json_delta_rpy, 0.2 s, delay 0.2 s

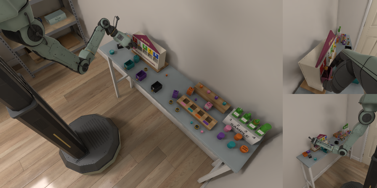R 675 103 110, 55 2 -83, 3 -100 0, 28, tips 19 24 149, 19 89 150, 8 54 76, -14 52 67. Base. Camera 72 -767 1008, 34 44 -83, 77 -63 -2

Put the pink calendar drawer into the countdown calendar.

{"arm": {"position": {"x": -7.6, "y": -0.6, "z": 0.4}, "grip": 0.30, "thumb": {"thumb_x": -0.1, "thumb_y": -5.0, "thumb_z": 0.0}, "index": {"index_x": -0.1, "index_y": 5.2, "index_z": 0.1}, "middle": {"middle_x": 0.0, "middle_y": -0.5, "middle_z": 2.0}, "ring": {"ring_x": 0.0, "ring_y": -1.0, "ring_z": 1.5}}}
